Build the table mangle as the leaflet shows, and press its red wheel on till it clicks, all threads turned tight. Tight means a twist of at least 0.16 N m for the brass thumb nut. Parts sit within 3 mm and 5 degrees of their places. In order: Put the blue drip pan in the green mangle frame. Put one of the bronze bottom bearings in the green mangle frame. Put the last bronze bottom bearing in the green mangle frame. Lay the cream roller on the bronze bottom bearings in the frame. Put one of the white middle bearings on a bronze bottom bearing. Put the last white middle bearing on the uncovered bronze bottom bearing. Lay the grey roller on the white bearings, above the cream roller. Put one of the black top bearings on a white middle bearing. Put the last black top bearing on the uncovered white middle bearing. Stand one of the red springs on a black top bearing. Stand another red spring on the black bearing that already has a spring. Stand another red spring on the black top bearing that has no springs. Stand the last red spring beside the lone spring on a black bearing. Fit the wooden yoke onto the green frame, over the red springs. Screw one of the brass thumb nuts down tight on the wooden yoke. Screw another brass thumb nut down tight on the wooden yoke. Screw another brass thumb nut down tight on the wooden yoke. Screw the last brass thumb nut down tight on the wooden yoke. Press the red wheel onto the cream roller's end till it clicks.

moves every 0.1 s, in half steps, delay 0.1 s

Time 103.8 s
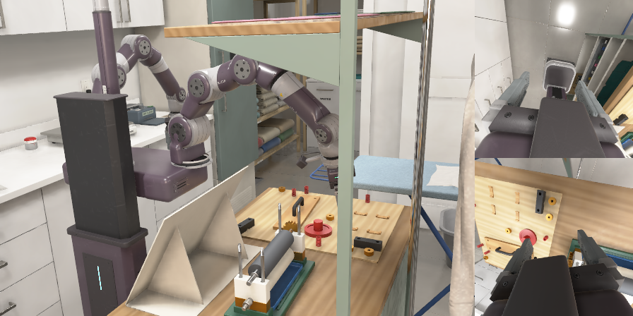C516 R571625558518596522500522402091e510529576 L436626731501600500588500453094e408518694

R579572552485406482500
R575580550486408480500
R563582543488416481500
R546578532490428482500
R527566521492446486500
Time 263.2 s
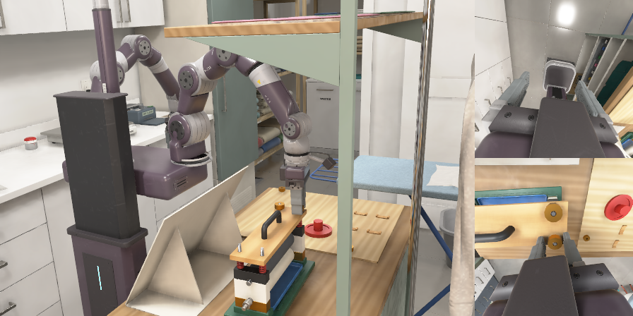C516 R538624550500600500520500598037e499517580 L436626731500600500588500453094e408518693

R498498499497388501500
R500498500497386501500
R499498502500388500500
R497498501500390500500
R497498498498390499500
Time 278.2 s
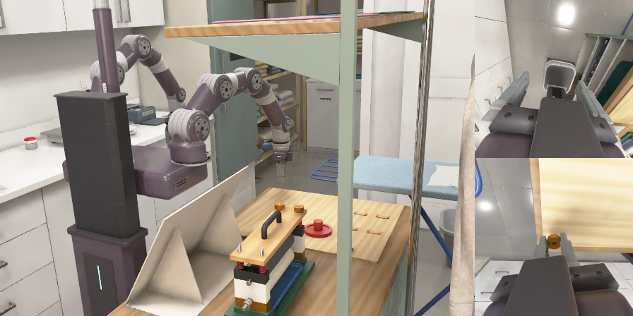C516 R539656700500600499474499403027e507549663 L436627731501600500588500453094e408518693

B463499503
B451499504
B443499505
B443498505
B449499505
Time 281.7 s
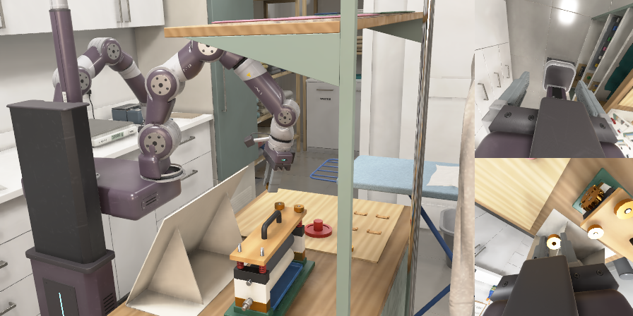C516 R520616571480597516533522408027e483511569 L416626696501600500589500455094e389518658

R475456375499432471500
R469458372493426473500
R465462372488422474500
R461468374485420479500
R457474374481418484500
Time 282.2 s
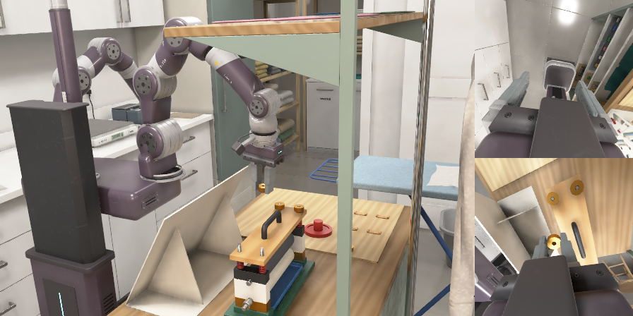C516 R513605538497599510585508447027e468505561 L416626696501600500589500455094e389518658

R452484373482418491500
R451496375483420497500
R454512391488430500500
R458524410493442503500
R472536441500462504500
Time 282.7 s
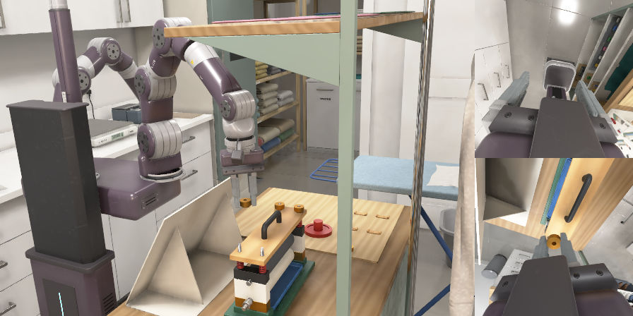C516 R501603507503600499598498517027e464506551 L416626696501600500589500455094e389518658

R485542467501476503500
R492536486499488502500
R495526497
R497514501
hold
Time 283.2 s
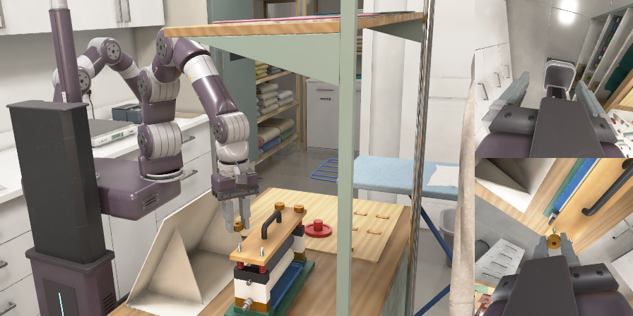C516 R498613498500600500593500537027e467511542 L416626696501600500589500455094e389518658

hold
hold
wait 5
R499510497
R500524496
R502530497
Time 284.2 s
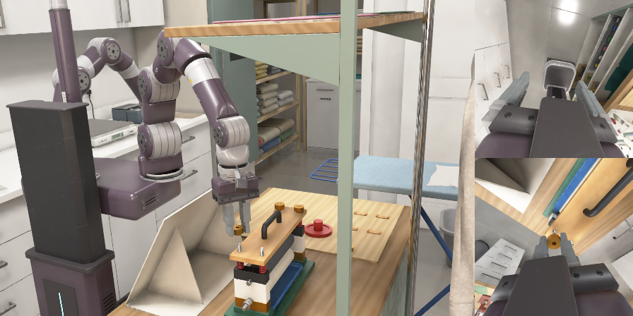C516 R498615498500600500593500537027e467512542 L416626696501600500589500455094e389518658

R502526497500500500500
R499520497
R497514501
R497508501
R497504501
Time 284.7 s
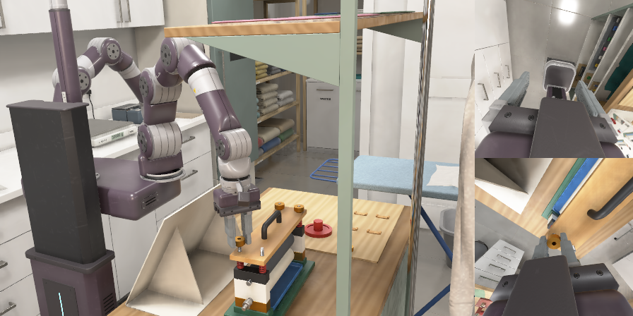C516 R498621497500600500593500537027e470515538 L416626696501600500589500455094e389518658

hold
hold
R499506502
R499514502500508500500
R497510501500546500500
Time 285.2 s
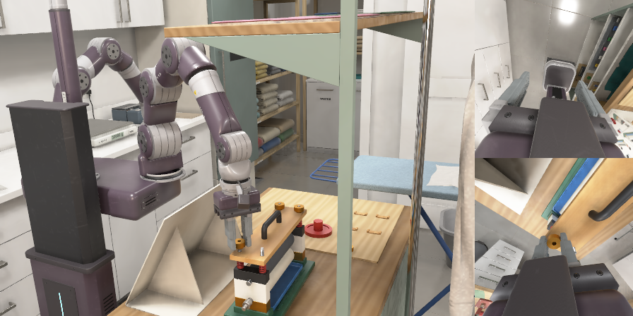C516 R498623497500600500593500536027e470516538 L416626696501600500589500455094e389518658

R497502501500588500500
R497502501503608499500
R497502501503612499500
R497502501501612498500
R498502499500614500500
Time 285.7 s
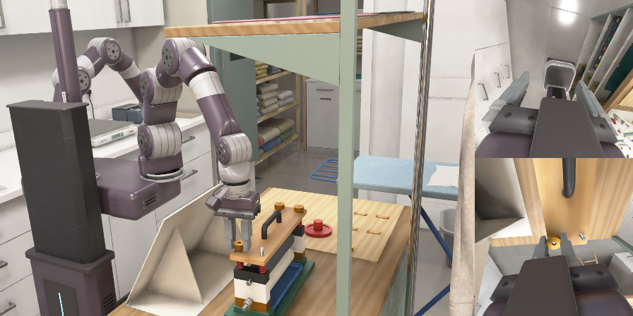C516 R498623497500600500589500454027e471516537 L416626696501600500589500455094e389518658

R500502500502612501500
R500502500503614499500
R500502500503614499500
R500500500503612499500
R500500500503614499500
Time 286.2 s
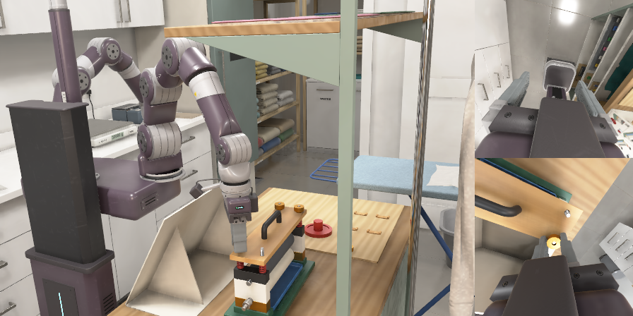C516 R498624497500600500505500400027e471516537 L416626696501600500589500455094e389518658

R498500499503612499500
R498500499503612499500
R498500499503614499500
R498500499503612499500
R498500499501612498500
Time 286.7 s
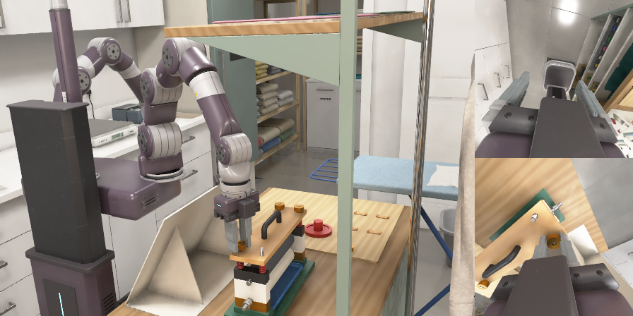C516 R498624498500600500416500446027e471516537 L416626696501600500589500455094e389518658

R498500499501614498500
R498500499501614498500
R498500499501612498500
R498500499501612498500
R498500499501612498500
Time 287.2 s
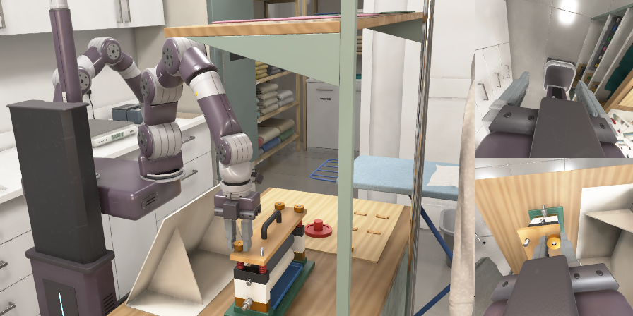C516 R498624498499600500411500545027e471516537 L416626696501600500589500455094e389518658

R498500499501612498500
R498500499501614498500
R498500499501614498500
R498500499501612498500
R498500499503612499500
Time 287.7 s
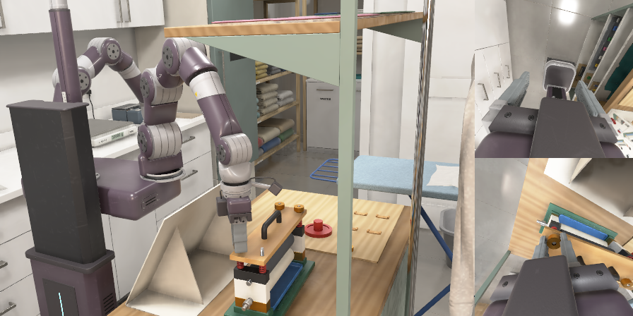C516 R498624497500600500495500600027e471516537 L416626696501600500589500455094e389518658

R498500499503612499500
R497500501502604501500
R497500501500566500500
R497500501501524498510
hold
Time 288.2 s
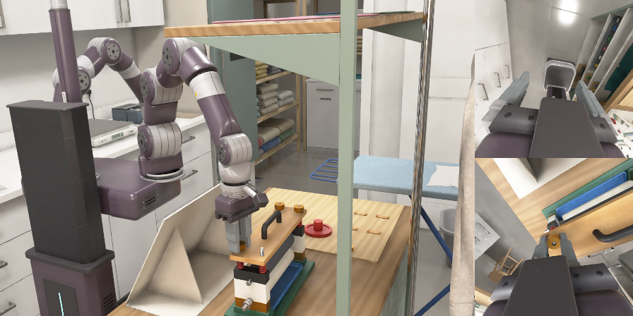C516 R498624497500600500569500572027e471516537 L416626696501600500589500455094e389518658

hold
hold
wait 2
R498500499500492500500
R498500499500452500500
R497500501500412500500
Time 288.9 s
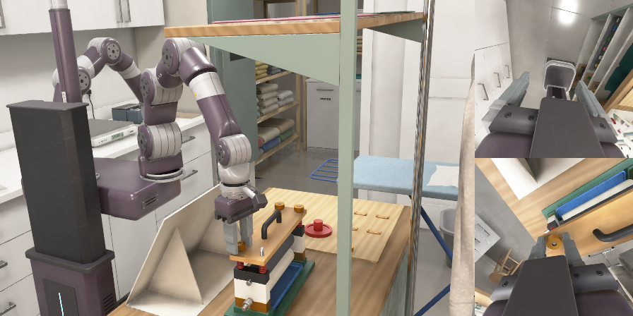C516 R498624497500600500568500573037e471516537 L416626696501600500589500455094e389518658

R497498501498394499500
R497498501498388499500
R497498501498388499500
R497498501498388499500
R497498501498388499500
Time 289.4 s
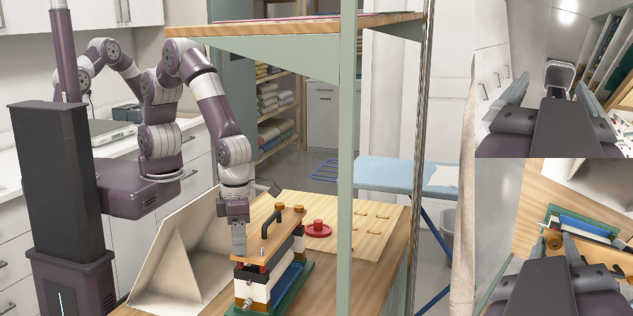C516 R498624497500600500481500598037e471516536 L416626696501600500589500455094e389518658

R499498502497388501500
R499498502497388501500
R497498501500390500500
R498498499500390500500
R498498499500388500500
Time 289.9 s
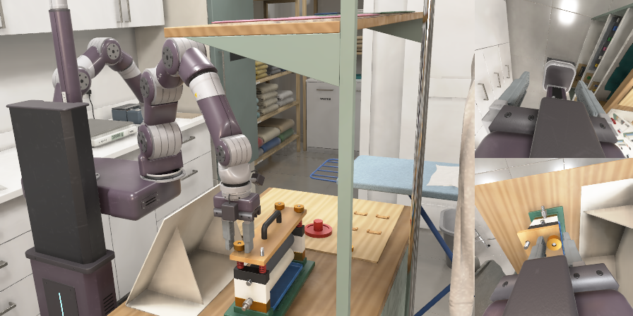C516 R498624497500600500405500532037e471516537 L416626696501600500589500455094e389518658

R497498501498388499500
R497498501498388499500
R499498502497388501500
R499498502497390501500
R497498501500390500500
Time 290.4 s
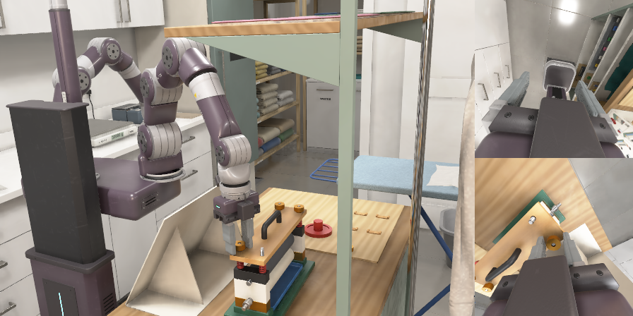C516 R498624497500600500425500434037e471516537 L416626696501600500589500455094e389518658

R497498501500388500500
R497500501498386499500
R497498501498388499500
R497498501497390501500
R500498500497390501500
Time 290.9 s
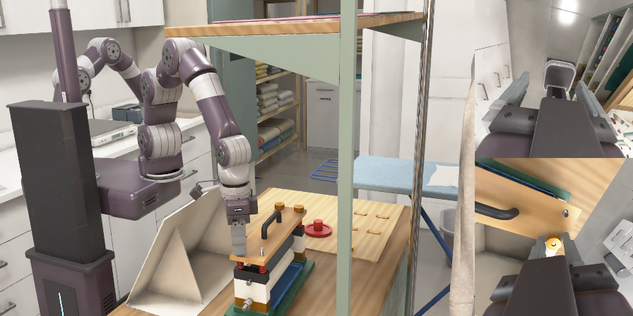C516 R498624497500600501520500402037e471516537 L416626696501600500589500455094e389518658

R499498502500388500500
R497498501500388500500
R497498501498388499500
R497498501498390499500
R497498501498388499500
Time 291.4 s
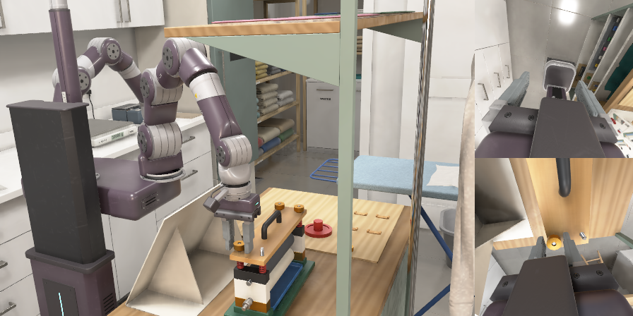C516 R498624497500600501595500468037e471516537 L416626696501600500589500455094e389518658

R497498501498396499500
R497498501498436499500
R499498502500476500500
hold
R498498499500500500463
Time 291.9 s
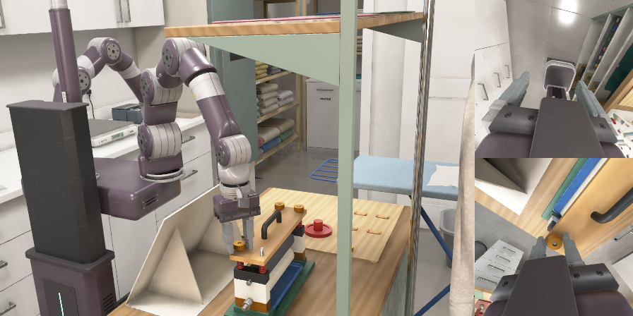C516 R498624497500600500593500538037e471516537 L416626696501600500589500455094e389518658

hold
hold
hold
hold
hold
R497498501500548500500
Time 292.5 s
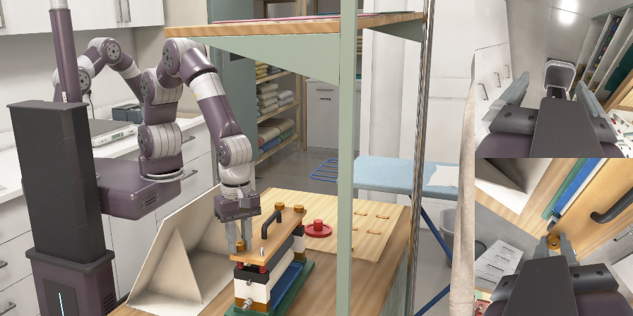C516 R498624497500600500592500538025e471516537 L416626696500600500589500455094e389518658

R497498501500594500500
R497498501500612500500
R497498501503610499500
R497498501503610499500
R497498501502612501500
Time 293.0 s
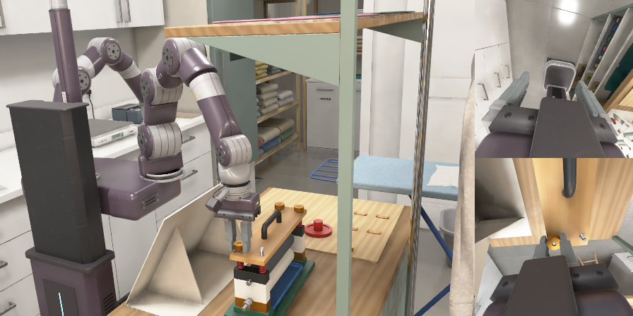C516 R498624497500600500589500455025e471516537 L416626696501600500589500455094e389518658

R498498499500612500500
R498498499501612498500
R498498499503614499500
R498498499503612499500
R498498499503610499500
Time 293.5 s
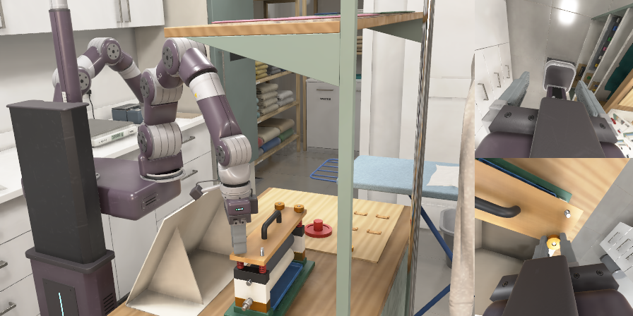C516 R498624497500600500504500400025e471516537 L416626696501600500589500455094e389518658

R498498499503612499500
R498498499503612499500
R499498497503612499500
R499498497503612499500
R499498497503612499500
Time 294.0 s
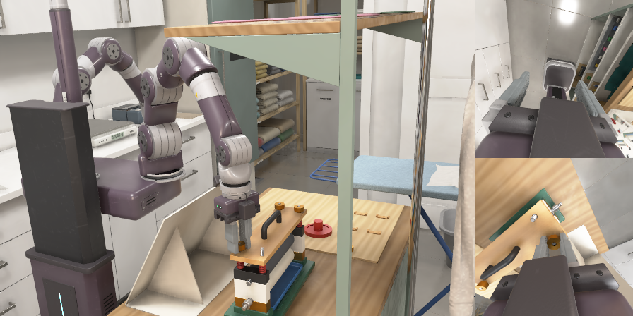C516 R498624498500600500416500446025e471516537 L416626696501600500589500455094e389518658

R499498497501612498500
R498498496501612498500
R498498496501612498500
R498498496501612498500
R497498498501610498500
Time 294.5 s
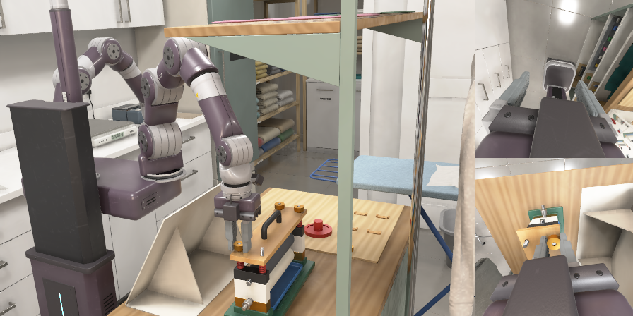C516 R498625498499600500411499546025e471516537 L416626696500600500589500455094e389518658

R497496498501612498500
R497496498501612498500
R497496498501610498500
R497496498501612498500
R497496498501612498500
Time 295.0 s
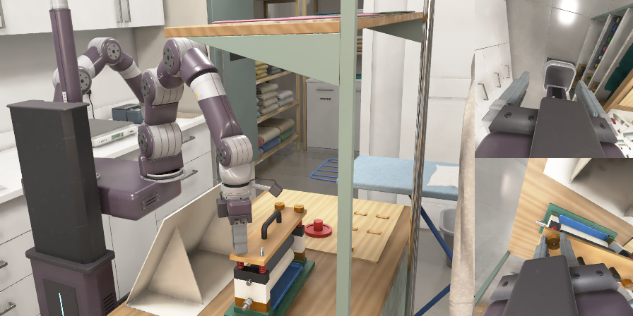C516 R498625498500600500495500600025e471516536 L416626696500600500589500455094e389518658

R496496500500612500500
R496496500502604501500
R496496500503564499500
R496496500501522498512
hold
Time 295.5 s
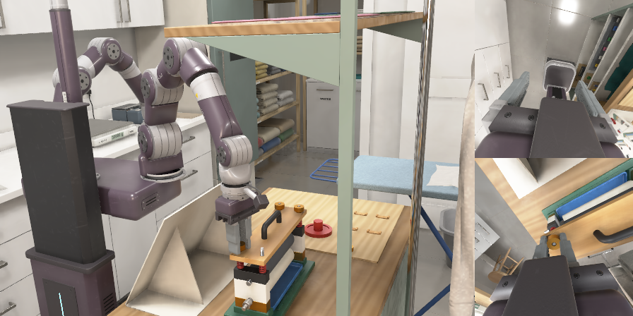C516 R498625497500600500569500572025e471516536 L416626696500600500589500455094e389518658

hold
R497498501500500500500
R500500500500492500500
R499500502500454500500
R499498502500412500500
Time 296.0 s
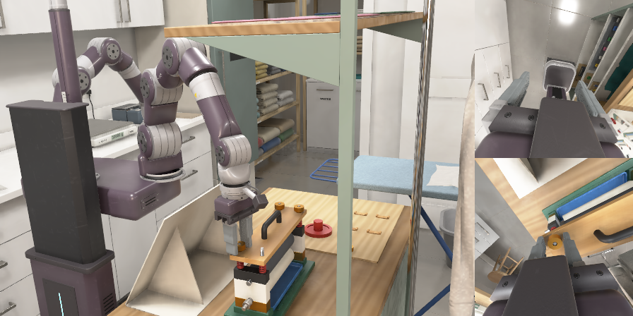C516 R498624497500600500564500577037e471516536 L416626696501600500589500455094e389518658

R497498501500392500500
R497498501498390499500
R497498501498388499500
R497498501498386499500
R499498502500388500500
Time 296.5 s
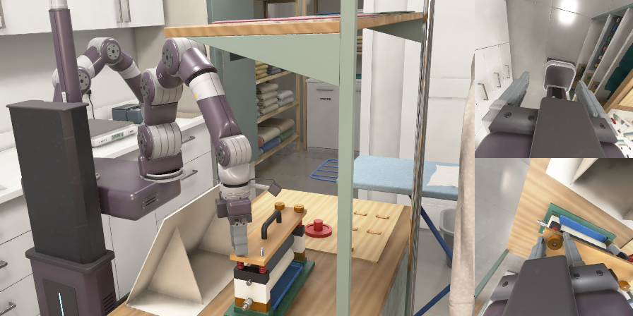C516 R498624497500600500470500595037e471516536 L416626696501600500589500455094e389518658

R499498502500390500500
R497498501498390499500
R497498501498390499500
R497498501497388501500
R497498501497388501500
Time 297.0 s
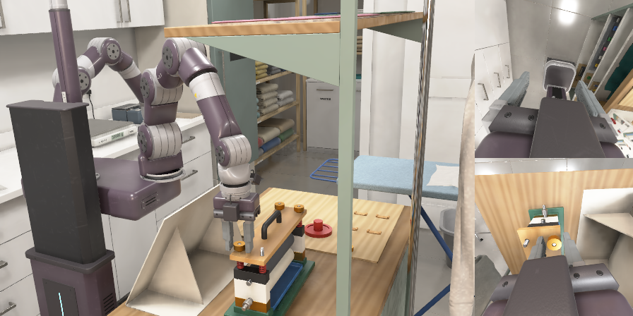C516 R498624497500600500403500522037e471516536 L416626696501600500589500455094e389518658

R497498501500388500500
R499498502500390500500
R500498500498386499500
R497498501498388499500
R497498501499388502500
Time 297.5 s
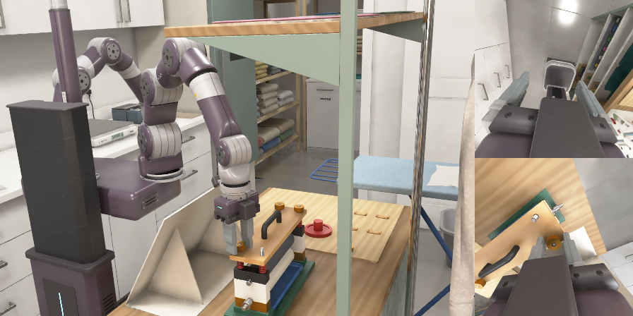C516 R498624497500600500433500426037e471516537 L416626696501600500589500455094e389518658

R497498501499390502500
R497498501498388499500
R497498501498390499500
R497498501498388499500
R499498502498388499500
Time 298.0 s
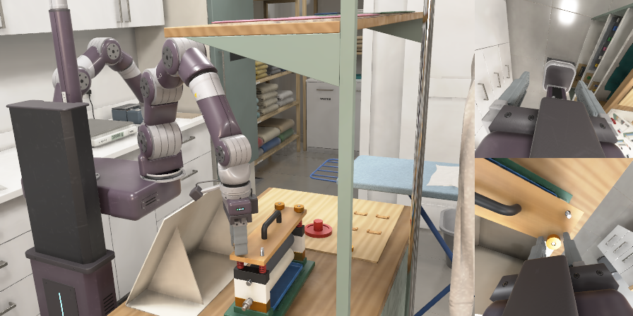C516 R498624497500600500530500404037e471516537 L416626696501600500589500455094e389518658

R499498502498388499500
R497498501497388501500
R498498499497388501500
R498498499500388500500
R497498501500390500500
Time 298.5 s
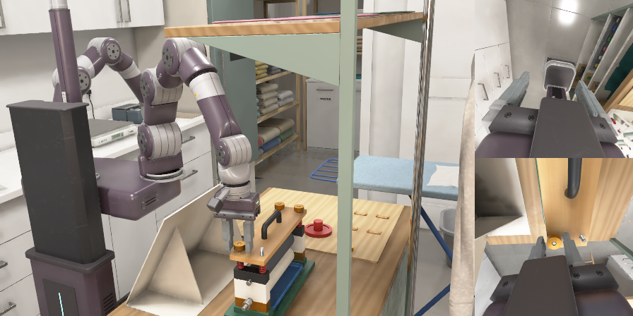C516 R498624497500600500598500479037e471516537 L416626696501600500589500455094e389518658

R497498501498398499500
R499498502498436499500
R499498502500476500500
R497498501500496500500
R497498501500500500463
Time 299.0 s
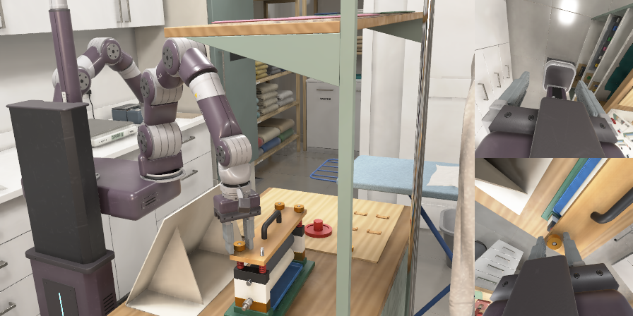C516 R498624497500600500592500538037e471516537 L416626696501600500589500455094e389518658

hold
hold
hold
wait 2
R497498501500548500500
R497498501500594500500
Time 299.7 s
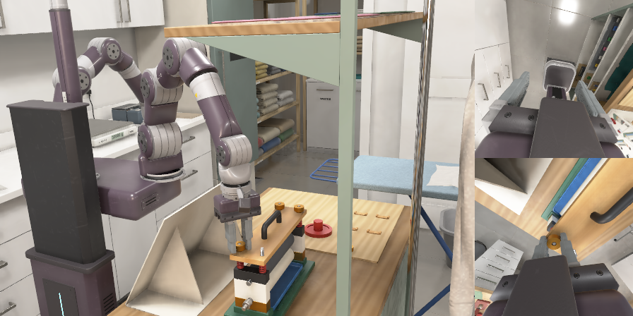C516 R498624497500600500592500538027e471516537 L416626696500600500589500455094e389518658

R497498501500610500500
R497498501502612501500
R497498501503612499500
R498498499501612498500
R498498499502612501500
